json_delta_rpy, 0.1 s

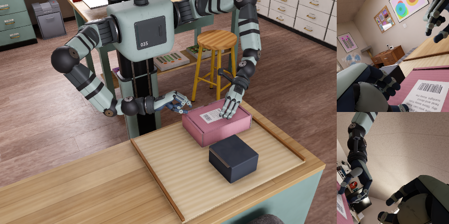R 529 -60 1024, 55 65 -52, 14 54 83, 6, tips 12 26 104, 13 53 106, 6 36 62, -8 34 55. L 566 68 974, 5 -57 -82, -76 51 -40, 23, tips 10 -21 104, 17 -57 105, 3 -57 105, -11 -57 102. Base. Camera 1296 -504 1683, -72 35 -60, 47 88 -5

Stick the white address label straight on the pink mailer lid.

{"left": {"position": {"x": 0.6, "y": -10.0, "z": -0.6}, "grip": 0.36}}
